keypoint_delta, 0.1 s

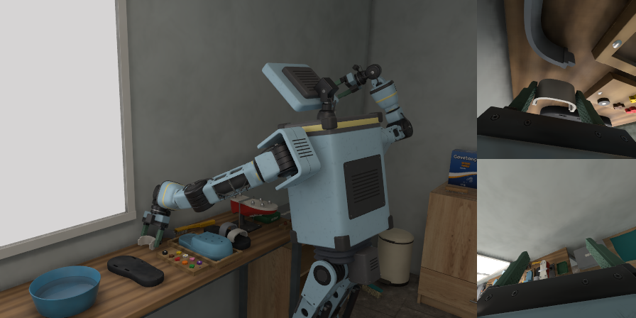R 494 99 2062, -76 49 42, 62 38 68, 110. L -365 709 1568, -24 90 -37, 83 -1 -56, 73. Base. Camera 1544, 0 22 98, 100 -1 0

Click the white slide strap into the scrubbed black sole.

R500500499 L511465487496500503503500498 B500500500
